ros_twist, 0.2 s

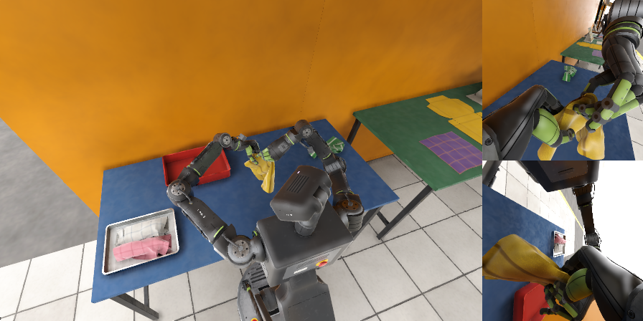R 426 -34 1100, 50 45 -74, -66 75 2, 0, tips 16 32 123, 21 47 125, 2 47 125, -12 47 122, -28 86 110. L 462 -18 1070, -50 -42 -76, -65 76 1, 19, tips 15 -15 124, 21 -49 125, 4 -49 126, -12 -51 122, -28 -90 109. Base. Camera -243 296 1909, 64 -20 -74, -31 -95 -2

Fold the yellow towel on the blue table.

right_twist: {linear: {x: 0.000, y: 0.000, z: 0.000}, angular: {x: 0.00, y: 0.00, z: 0.00}}
right_gripper: {position: 0.000}
right_thumb: {thumb_x: 0.000, thumb_y: 0.000, thumb_z: 0.000}
right_index: {index_x: 0.000, index_y: 0.000, index_z: 0.000}
right_middle: {middle_x: 0.000, middle_y: 0.000, middle_z: 0.000}
right_ring: {ring_x: 0.000, ring_y: 0.000, ring_z: 0.000}
right_little: {little_x: 0.000, little_y: 0.000, little_z: 0.000}
left_twist: {linear: {x: 0.000, y: 0.000, z: 0.000}, angular: {x: 0.00, y: 0.00, z: 0.00}}
left_gripper: {position: 0.003}
left_thumb: {thumb_x: 0.000, thumb_y: -0.046, thumb_z: -0.005}
left_index: {index_x: 0.000, index_y: 0.010, index_z: -0.005}
left_middle: {middle_x: 0.000, middle_y: 0.006, middle_z: -0.005}
left_ring: {ring_x: 0.000, ring_y: 0.006, ring_z: 0.000}
left_little: {little_x: -0.001, little_y: 0.008, little_z: 0.000}
cmd_vel: {linear: {x: 0.000, y: 0.000}, angular: {z: 0.00}}
